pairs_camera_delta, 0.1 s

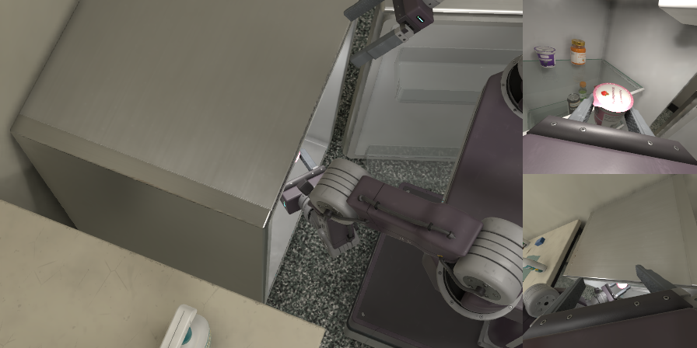R 170 -249 1567, -74 43 51, -3 -78 62, 110. L 45 -45 1900, -42 -65 64, 89 -42 15, 60. Camera 2356, 1 -34 -94

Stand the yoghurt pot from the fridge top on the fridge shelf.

R: position x=+0 y=+0 z=+0 rotation rx=+0.0 ry=-0.1 rz=+0.0 | L: position x=-42 y=-14 z=+21 rotation rx=-0.5 ry=-1.4 rz=-4.8 grip=-1
